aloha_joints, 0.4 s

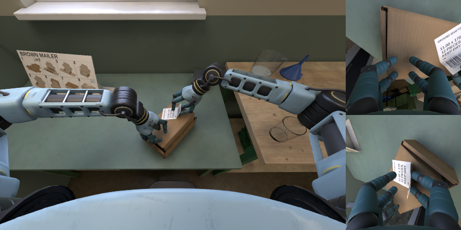R joints 75 40 -86 100 -83 60 -28, 464 -25 141, -3 54 -84, -15 -84 -53, 28, tips 19 -21 131, 19 23 131, -19 22 131, -19 -21 131. L joints 86 50 -101 131 -98 61 49, 338 58 129, 0 -34 -94, 84 -50 18, 22, tips 18 19 131, 19 -19 131, -19 -19 131, -19 20 131. Torso joints 722. Base. Head 0 57. Camera 123 0 608, 54 0 -84, 0 -100 0
[1.498, 0.865, -1.765, 2.282, -1.719, 1.067, 0.855, 0.20, 0.018, 0.019, 0.131, 0.019, -0.019, 0.131, -0.019, -0.019, 0.131, -0.019, 0.020, 0.131, 1.308, 0.702, -1.497, 1.746, -1.442, 1.046, -0.485, 0.25, 0.019, -0.021, 0.131, 0.019, 0.023, 0.131, -0.019, 0.022, 0.131, -0.019, -0.021, 0.131, 0.722, 0.000, 0.000, 0.000, -0.001, 0.998]

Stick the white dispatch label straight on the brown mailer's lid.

[1.508, 0.771, -1.756, 2.196, -1.634, 1.141, 0.863, 0.21, 0.019, 0.020, 0.131, 0.019, -0.020, 0.132, -0.019, -0.019, 0.131, -0.019, 0.020, 0.131, 1.304, 0.707, -1.500, 1.741, -1.440, 1.053, -0.501, 0.13, 0.019, -0.013, 0.131, 0.019, 0.017, 0.131, -0.019, 0.014, 0.131, -0.019, -0.012, 0.131, 0.722, 0.000, 0.000, 0.000, 0.000, 0.998]
